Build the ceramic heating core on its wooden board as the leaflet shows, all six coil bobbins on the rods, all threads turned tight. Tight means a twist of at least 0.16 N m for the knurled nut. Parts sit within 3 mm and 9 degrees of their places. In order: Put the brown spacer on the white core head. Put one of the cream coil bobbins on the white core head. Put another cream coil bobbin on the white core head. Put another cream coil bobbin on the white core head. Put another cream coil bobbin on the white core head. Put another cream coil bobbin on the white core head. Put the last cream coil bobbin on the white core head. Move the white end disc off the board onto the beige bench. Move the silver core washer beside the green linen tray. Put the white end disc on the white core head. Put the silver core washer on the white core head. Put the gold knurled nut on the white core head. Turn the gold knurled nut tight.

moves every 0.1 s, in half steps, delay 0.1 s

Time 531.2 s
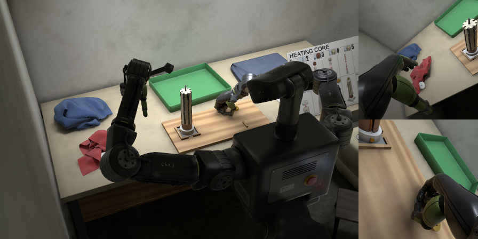C538 R538791627500600500417500555000t517535606i519554608m506543574r490540566l479539559e632731596 L456713544500600500537500407096t515512623i521394624m504394625r487393622l472396602e451695452

Rt500500499
Rt501503498i501496498m500500497r500500497l500500498
Ri501496498
Rt500503499m500500497l501500497
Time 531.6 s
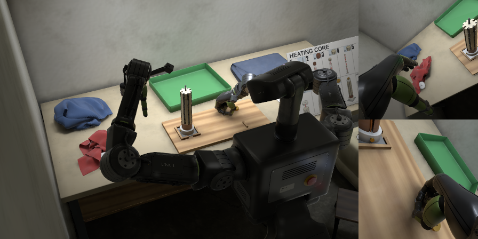C538 R538791627500600500417500555000t518538605i520550607m506543572r490540564l479539558e632731596 L456713544500600500537500407096t515512623i521394624m504394625r487393622l472396602e451695452

Rt500501500i500499500m500500497r500500497l501501497
Rm500500497
R501496498t500501500
R501486498t500498501i499504500m500500501r499500500l500500501
R503472500t499494500i498513501m500500502r500500502l500499502
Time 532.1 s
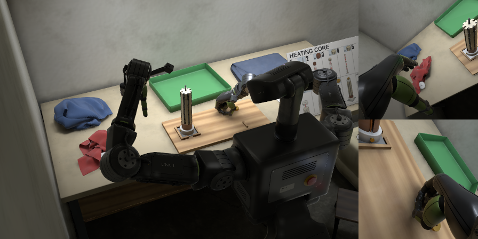C538 R538791627500600500417500555000t518537606i520550607m506543568r491540561l479540555e632731596 L456713544500600500537500407096t515512623i521394624m504394625r487393622l472396602e451695452

R503464500t499489500i498516500r500500504l500498503
R504460498t499488501i498516500m500500502r500501503l500499503
R502464497m500500502r500500502
R501468498m500500504r500500502
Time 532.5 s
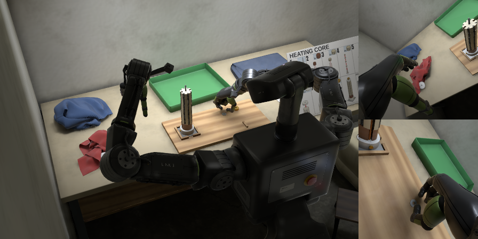C538 R538785627500600500417500555011t517528606i518565608m506543570r490540564l479538558e632729596 L456713543500600500537500407096t515512623i521394624m504394625r487393622l472396602e451695452

R501480498l500500501
hold
hold
R503514500
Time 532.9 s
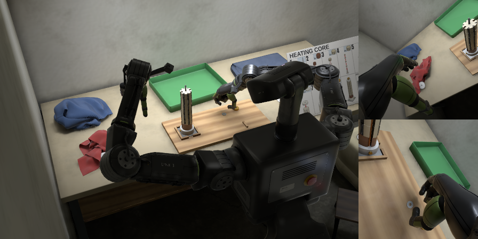C538 R538780627500600500417500555018t517524607i517570607m506543574r490540566l479539559e632727596 L456713544500600500537500407096t515512623i521394624m504394625r487393622l472396602e451695452

R503532500
R501542498
R500538500
R503528500e497508500
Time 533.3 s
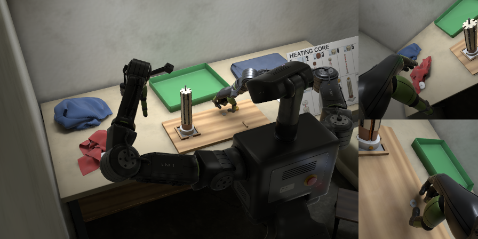C538 R538788627500600500417500555018t517524607i517570607m506543574r490540566l479539560e632731596 L456713544500600500537500407096t515512623i521394624m504394625r487393622l472396602e451695452

R503518500
R503508500
hold
hold
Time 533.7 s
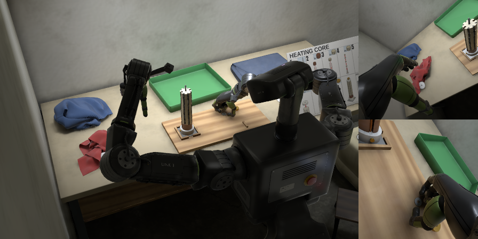C538 R538791627500600500417500555018t517524607i517570607m506543574r490540566l479539560e632732596 L456713543500600500537500407096t515512623i521394624m504394625r487393622l472396602e451695452

hold
Rt501505499i501495500
hold
hold
Rt500502500i500495500
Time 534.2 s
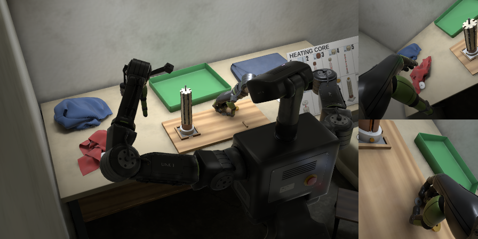C538 R538791627500600500417500555012t518528606i518566607m506543574r490540566l479539560e632732596 L456713544500600500537500407096t515512623i521394624m504394625r487393622l472396602e451695452

Ri500495500
Rt500501500
Rt500503500i501495500
Rt500504500i500495500
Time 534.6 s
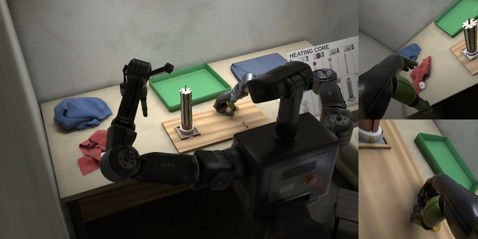C538 R538791627500600500417500555007t517530606i518560608m506543574r490540566l479539560e632732596 L456713544500600500537500407096t515512623i521394624m504394625r487393622l472396602e451695452

Rt500504500
Rt500504500i500495500
Rt500503500i501495500
Rt500503500i501495500
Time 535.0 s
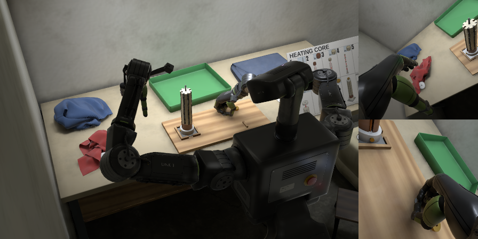C538 R538791627500600500417500555000t518534606i519555608m506543574r490540566l479539560e632732596 L456713544500600500537500407096t515512623i521394624m504394625r487393622l472396602e451695452

Rt500503500
Rt500501499i500498499m500500499r500500499
Rt500503498i500496498m500500497r500500497l501501498
Rt500503498l501500497
Rm500500497r500500497l501500497
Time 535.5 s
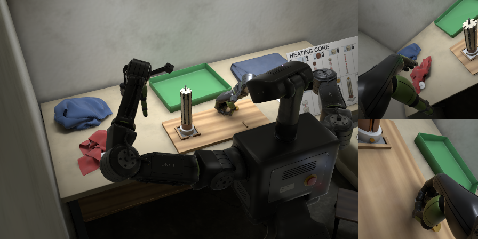C538 R538791627500600500417500555000t518537606i519551607m506543573r490540565l479539559e632732596 L456713544500600500537500407096t515512623i521394624m504394625r487393622l472396602e451695452

Rt500501500i500499500m500500497r500500497l500500497
Rt500502500m500500497r500500497
R501496498t500501500
R501484498t500498500i499504500m499500500r499500500l500500501
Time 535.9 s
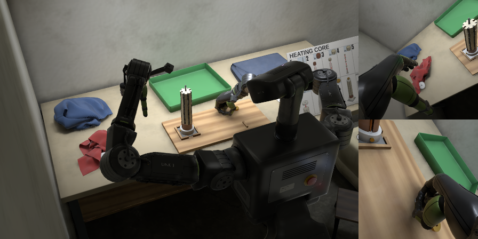C538 R538791627500600500417500555000t517538606i519550607m507543569r491540561l479539555e632731596 L456713544500600500537500407096t515512623i521394624m504394625r487393622l472396602e451695452

R501472498t500493500i498513501m500500502r500500502
R503464500t500489500i498519500m500500505r500499503l500499503
R504460498t500488501i498516500m500500505r500500502
R503464500t500491502m500500502r500500502l500500502
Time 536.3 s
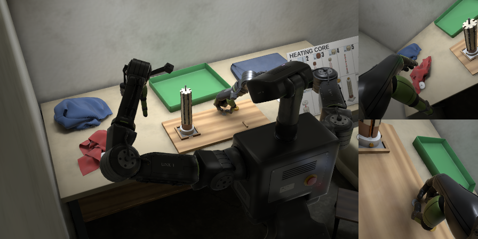C538 R538786627500600500417500555009t517530606i518564608m506543572r491539563l479539557e632729596 L456713544500600500537500407096t515512623i521394624m504394625r487393622l472396602e451695452

R503470500t500496501m500500502
R501480498m500500501r500500502l500500501
Rl500500501
Rr500501501
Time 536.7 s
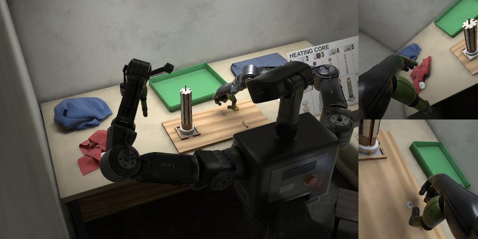C538 R538781627500600500417500555018t517524607i517570608m506543574r490539565l478539558e632727596 L456713544500600500537500407096t515512623i521394624m504394625r487393622l472396602e451695452

hold
R503500500
R504514498
R504530498
R503540500
